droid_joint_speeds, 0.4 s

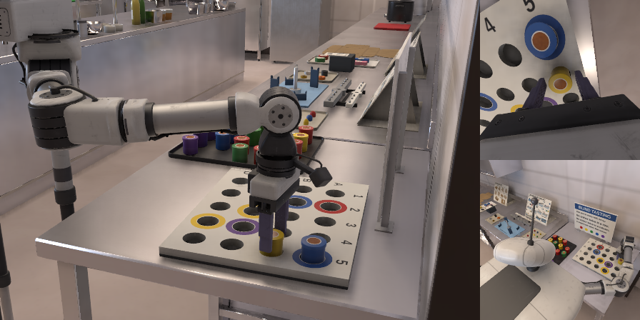R joints 57 90 -85 75 -91 95 -155, 818 -203 49, -1 0 -100, -12 -99 0, 56. Torso joints 636. Base. Camera 1018 -999 487, -29 89 -34, 95 32 2

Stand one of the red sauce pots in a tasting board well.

[-0.01, 0.08, 0.08, 0.39, 0.11, 0.08, 0.36, 0.49, 0.000, 0.000, 0.000, 0.000]
